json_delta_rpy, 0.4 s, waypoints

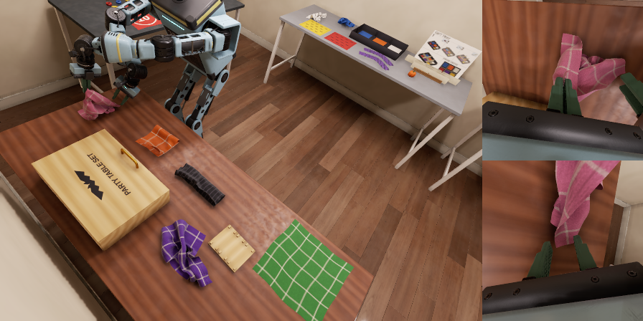R 564 41 52, 42 -33 -85, 35 -80 48, 36. L 695 20 158, 25 -1 -97, -96 13 -25, 2. Base. Camera 1092 1105 1005, -57 -30 -76, -64 75 19

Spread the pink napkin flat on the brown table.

{"right": {"position": {"x": 13.5, "y": 1.7, "z": -14.6}, "rotation": {"roll": -2.4, "pitch": -3.1, "yaw": -3.7}}, "left": {"position": {"x": 0.1, "y": 0.1, "z": -0.2}, "grip": 0.00}, "base": {"forward": 0.0, "left": 0.1, "turn_left": 0.0}}
